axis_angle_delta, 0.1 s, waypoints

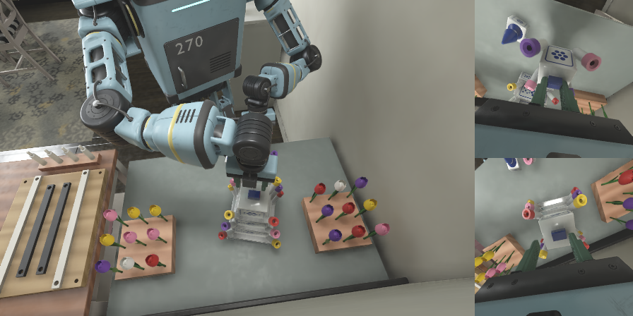R 558 -116 301, -1 1 -100, 65 76 0, 57. L 373 44 155, 35 -14 -92, 39 92 1, 25. Base. Camera 772 -265 853, -47 25 -85, 52 86 -3

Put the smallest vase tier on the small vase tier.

right position: -6.9 -4.4 1.1; rotation: -0.84 -0.31 0.44 0.5
left position: 5.1 -1.9 7.9; rotation: -0.01 0.05 -1.00 0.4; gripper: 0.0
base: 0.0 0.0 0.0
